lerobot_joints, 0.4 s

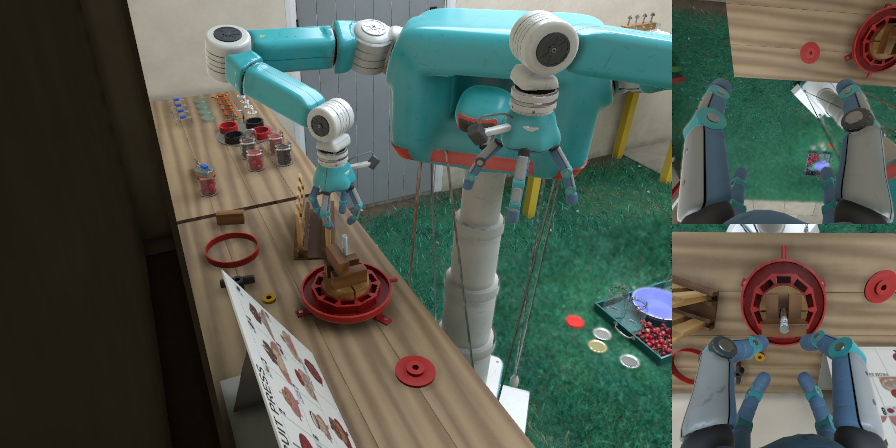R joints 74 73 -84 134 -98 74 -100, 324 -260 1058, 0 1 -100, 100 -6 0, 48, tips 0 -31 123, 31 0 123, 0 31 123, -31 0 123. L joints 98 38 -67 81 -78 101 -24, 480 96 1261, 0 0 -100, 0 -100 0, 126, tips 0 73 123, 73 0 123, 0 -73 123, -73 0 123. Torso joints 601. Base. Camera 1243 116 1664, -78 -32 -53, -36 93 -3
{"right_j1.pos": 73.6, "right_j2.pos": 73.1, "right_j3.pos": -83.5, "right_j4.pos": 133.8, "right_j5.pos": -97.6, "right_j6.pos": 73.6, "right_j7.pos": -99.9, "right_grip.pos": 38, "right_thumb_x.pos": 0.0, "right_thumb_y.pos": -30.6, "right_thumb_z.pos": 122.9, "right_index_x.pos": 30.9, "right_index_y.pos": 0.0, "right_index_z.pos": 123.0, "right_middle_x.pos": 0.0, "right_middle_y.pos": 30.9, "right_middle_z.pos": 123.1, "right_ring_x.pos": -30.7, "right_ring_y.pos": 0.0, "right_ring_z.pos": 122.7, "left_j1.pos": 97.8, "left_j2.pos": 37.8, "left_j3.pos": -67.1, "left_j4.pos": 81.4, "left_j5.pos": -78.2, "left_j6.pos": 100.8, "left_j7.pos": -24.2, "left_grip.pos": 100, "left_thumb_x.pos": 0.0, "left_thumb_y.pos": 72.7, "left_thumb_z.pos": 123.1, "left_index_x.pos": 72.8, "left_index_y.pos": 0.0, "left_index_z.pos": 123.1, "left_middle_x.pos": 0.0, "left_middle_y.pos": -72.8, "left_middle_z.pos": 123.1, "left_ring_x.pos": -72.8, "left_ring_y.pos": 0.0, "left_ring_z.pos": 123.1, "t1.pos": 601.0, "forward.pos": 0.0, "left.pos": 0.0, "turn_left.pos": 0.0}

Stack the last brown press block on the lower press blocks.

{"right_j1.pos": 73.5, "right_j2.pos": 73.3, "right_j3.pos": -83.5, "right_j4.pos": 134.1, "right_j5.pos": -97.8, "right_j6.pos": 73.6, "right_j7.pos": -99.8, "right_grip.pos": 38, "right_thumb_x.pos": 0.0, "right_thumb_y.pos": -30.6, "right_thumb_z.pos": 122.8, "right_index_x.pos": 31.0, "right_index_y.pos": 0.0, "right_index_z.pos": 122.9, "right_middle_x.pos": 0.0, "right_middle_y.pos": 31.5, "right_middle_z.pos": 123.0, "right_ring_x.pos": -30.4, "right_ring_y.pos": 0.0, "right_ring_z.pos": 122.7, "left_j1.pos": 97.9, "left_j2.pos": 37.7, "left_j3.pos": -67.0, "left_j4.pos": 81.5, "left_j5.pos": -78.2, "left_j6.pos": 100.8, "left_j7.pos": -24.1, "left_grip.pos": 100, "left_thumb_x.pos": 0.0, "left_thumb_y.pos": 72.7, "left_thumb_z.pos": 123.1, "left_index_x.pos": 72.8, "left_index_y.pos": 0.0, "left_index_z.pos": 123.1, "left_middle_x.pos": 0.0, "left_middle_y.pos": -72.8, "left_middle_z.pos": 123.1, "left_ring_x.pos": -72.8, "left_ring_y.pos": 0.0, "left_ring_z.pos": 123.1, "t1.pos": 601.0, "forward.pos": -20.0, "left.pos": 6.1, "turn_left.pos": -5.2}
